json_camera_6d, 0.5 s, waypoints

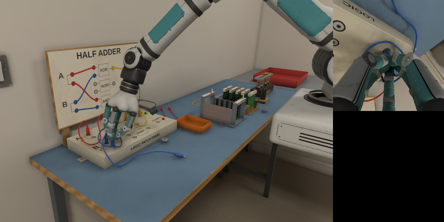R -169 79 816, -31 94 11, -76 -18 -62, 7, tips 0 -7 146, 7 1 144, 7 12 149, -7 12 149, -6 1 143. Base. Camera 440, 1 -94 -35
{"arm": {"position": [-0.169, 0.079, 0.816], "rotation": [0.569, 0.278, -0.774, -0.761, -0.180, -0.624], "gripper": 0.007, "thumb": [0.000, -0.007, 0.146], "index": [0.007, 0.001, 0.144], "middle": [0.007, 0.012, 0.149], "ring": [-0.007, 0.012, 0.149], "little": [-0.006, 0.001, 0.143]}, "base": [0.000, 0.000, 0.000]}

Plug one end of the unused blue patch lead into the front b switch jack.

{"arm": {"position": [-0.169, 0.077, 0.815], "rotation": [0.569, 0.279, -0.774, -0.760, -0.180, -0.624], "gripper": 0.031, "thumb": [0.000, -0.024, 0.144], "index": [0.018, -0.006, 0.145], "middle": [0.015, 0.021, 0.150], "ring": [-0.014, 0.021, 0.150], "little": [-0.018, -0.006, 0.146]}, "base": [0.000, 0.000, 0.000]}
